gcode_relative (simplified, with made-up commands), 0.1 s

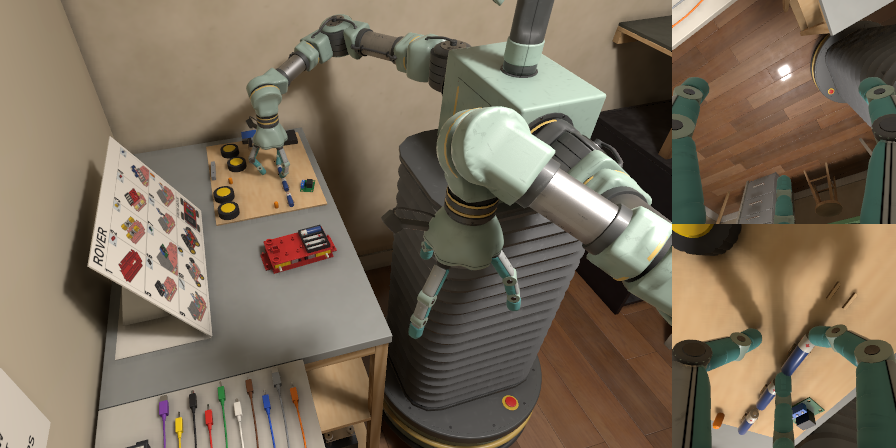R 462 -414 25, 0 0 -100, -100 3 0, 53, tips 0 -32 146, 31 17 147, -31 17 147. L 332 369 313, 0 0 -100, 0 -100 0, 142, tips 0 82 147, 71 -41 147, -71 -41 147. Base. Camera 596 734 825, -20 -72 -67, -96 28 -2

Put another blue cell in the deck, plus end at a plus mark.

T1 G91 G1 X0.0 Y0.0 Z0.0 A0.0 B0.0 C0.0 S35.6
